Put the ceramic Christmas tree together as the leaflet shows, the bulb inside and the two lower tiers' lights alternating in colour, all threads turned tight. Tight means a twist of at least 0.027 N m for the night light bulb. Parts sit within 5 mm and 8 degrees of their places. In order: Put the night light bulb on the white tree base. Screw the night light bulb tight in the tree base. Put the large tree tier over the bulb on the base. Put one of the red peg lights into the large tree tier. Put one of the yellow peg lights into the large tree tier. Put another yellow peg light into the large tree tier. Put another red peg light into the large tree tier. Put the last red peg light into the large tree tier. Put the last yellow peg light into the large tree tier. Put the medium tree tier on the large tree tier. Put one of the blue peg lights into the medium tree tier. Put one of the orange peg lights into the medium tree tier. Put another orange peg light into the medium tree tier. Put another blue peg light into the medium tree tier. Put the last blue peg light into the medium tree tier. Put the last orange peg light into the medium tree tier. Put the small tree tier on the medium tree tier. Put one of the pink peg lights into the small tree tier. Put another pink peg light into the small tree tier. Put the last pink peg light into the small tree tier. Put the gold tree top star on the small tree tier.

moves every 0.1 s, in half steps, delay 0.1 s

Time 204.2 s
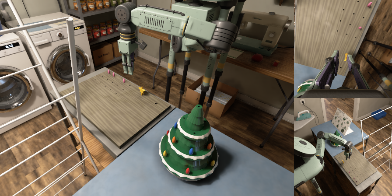C539 R482607437500600499543501590024e566558405

R457560585502512500500
R460564583502512502500
R463568576500510502500
R473566558
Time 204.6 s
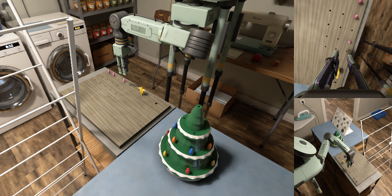C539 R474620455501600500551500586024e547563403

R484556537e458512503
R492534519
R497512505
hold
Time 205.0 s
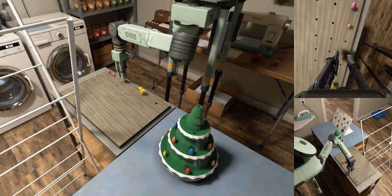C539 R470631464500600499553500585024e536565404

R500500498
hold
hold
hold
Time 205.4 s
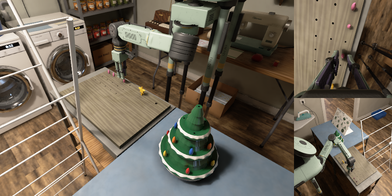C539 R470631464500600500553500585024e536566404

R500514498
R500526498
R500530498
R500526500
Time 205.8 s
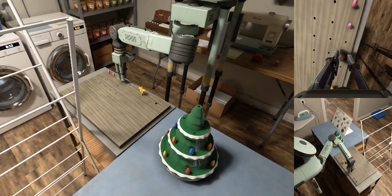C539 R470635464500600500553500585024e536567403

R500516500
R500508500500500500482
hold
R500502500
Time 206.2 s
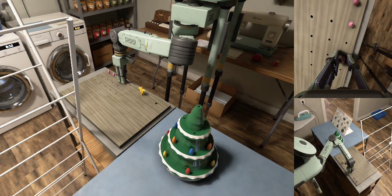C539 R470638464500600500553500585021e536569403

hold
hold
hold
hold
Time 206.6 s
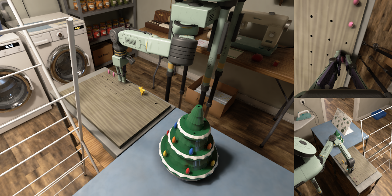C539 R470638464500600500553500585011e536569403

R500480498
R501456494e514478503
R500436471500496500500e530472502
R499430447500490500500e545472501
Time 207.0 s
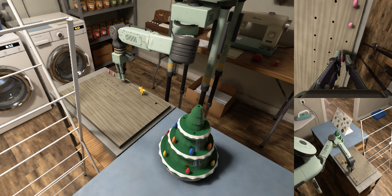C539 R470632463500600500553500585011e537567403

R500432422500484500500
R503436409500480500500
R508442404500478498500
R513446402500476498500e554486503
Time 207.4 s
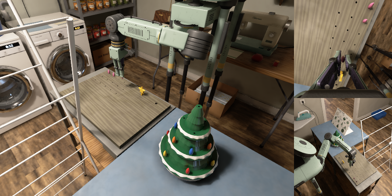C539 R470618447499600500543500591011e548563403

R517448403498472500500e554482507
R521450400498470500500e554484507
R525452401498468500500e547486508
R528454400500466500500e543486509
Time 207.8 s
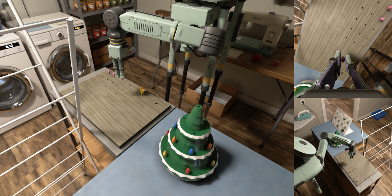C539 R474607426500600500524500597011e559561403

R531458402498466500500e539486510
R535458401498466500500e534486511
R537460404498466500500e532488511
R541460402500464500500e528486512
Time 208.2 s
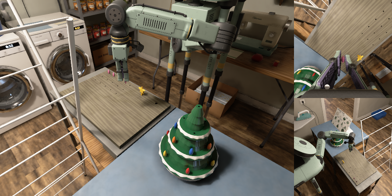C539 R480598406500600500500500600011e567558405

R545462403500464500500e526484512
R549464406498464500500e522486511
R555466407498464500500e520486510
R559468408498464498500e514490509
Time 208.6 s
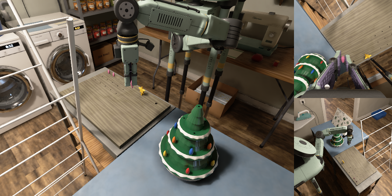C539 R489590386499600501474499597011e573555407

R560470411498466498500e512490509
R562472411498466500500e509490508
R566474414498468500500e509490508
R571478415498468500500e505494503
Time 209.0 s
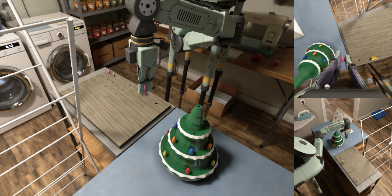C539 R502584367500600501451499587011e576553409

R573482417498470500500e503496503
R577486418498472500500e500498500
R582490423498476498500
R585498426498478498500
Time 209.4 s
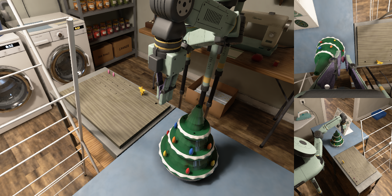C539 R517580350499600501434499575011e576553410

R582512432498480500500e505508497
R581526438498482500500e509512496
R563540456e517518496
R538550475500496500500
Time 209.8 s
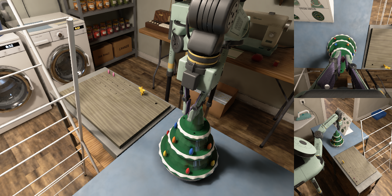C539 R534583337500600500425499566011e577555409

R517536489
hold
hold
hold
